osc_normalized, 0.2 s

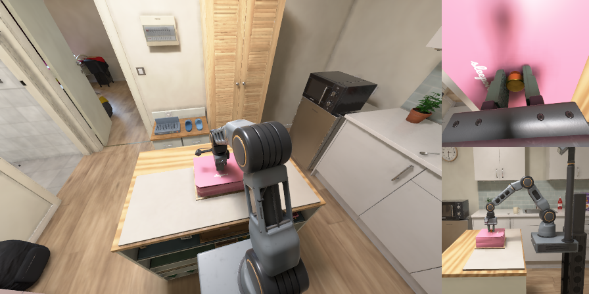R 512 33 1006, 0 0 -100, 100 -4 0, 25. Base. Camera 22 146 1581, 73 -18 -66, -24 -97 0

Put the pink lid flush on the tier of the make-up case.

[0.001, 0.000, -0.022, 0.000, 0.000, 0.000, 1.00, 0.000, 0.000, 0.000]
